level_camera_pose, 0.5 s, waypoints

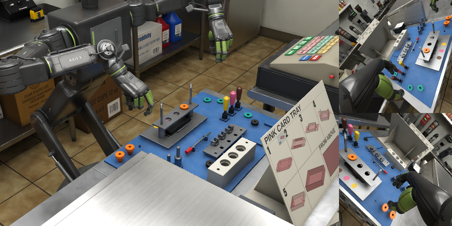R -99 734 1149, 1 100 0, 91 -1 -41, 46, tips 15 17 124, 24 78 125, 7 77 125, -10 41 66, -21 39 60. L 186 687 1469, -1 100 0, -30 0 95, 55, tips 15 -12 125, 24 -82 125, 6 -82 125, -10 -40 66, -21 -39 60. Base. Camera 908, 0 55 84, 100 0 0
R475683537501600500591499459046t500500500i500500500m500500500r500500500l500500500 L546672617499600500470500595055t500500500i500500500m500500500r500500500l500500500 B500500500

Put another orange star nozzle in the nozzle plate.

R467706529501600500592499460046t500499500 Lt500499500i500501500l501500499
